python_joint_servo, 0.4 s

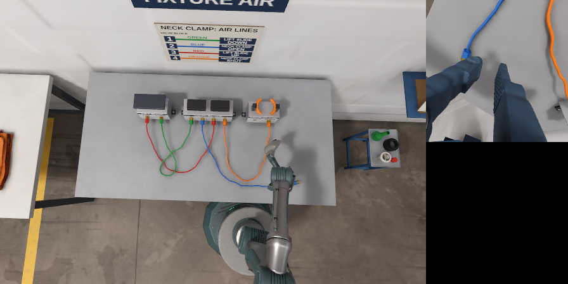R joints 33 -12 133 -20 51 57, 277 -237 93, 0 -31 -95, 98 18 -6, 24. Torso joints 17. Base. Camera 332 99 1310, 16 -6 -99, -33 -95 0
arm.servo_j([0.578, -0.214, 2.325, -0.342, 0.885, 0.996])
arm.gripper.move(0.024)
torso.move(0.017)
base.move(0.000, 0.000, 0.000)

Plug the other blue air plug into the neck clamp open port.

arm.servo_j([0.774, -0.160, 2.340, -0.343, 0.847, 0.992])
